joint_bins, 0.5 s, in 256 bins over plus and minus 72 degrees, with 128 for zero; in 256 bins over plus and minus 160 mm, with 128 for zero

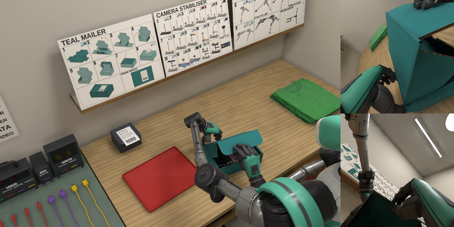R joints 50 14 -104 91 -77 -100 106, 451 57 1007, 100 1 -5, 5 1 100, 1, tips 15 39 125, 20 54 125, 4 56 126, -13 53 121, -27 54 109. L joints 64 16 -49 46 82 -73 -75, 612 87 911, 11 0 -99, -4 100 0, 63, tips 13 -9 124, 19 -86 126, 4 -88 125, -12 -89 122, -27 -90 109. Torso joints 321. Base. Camera -273 661 2019, 69 -29 -66, -40 -92 -2

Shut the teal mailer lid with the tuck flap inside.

126 126 129 127 129 127 126 3 126 112 133 128 136 130 128 135 130 128 131 129 128 128 128 128 128 128 129 128 128 128 178 128 128 128 128 128 128 128 128 128 128 128 128 128 128 128 128 128 128 128
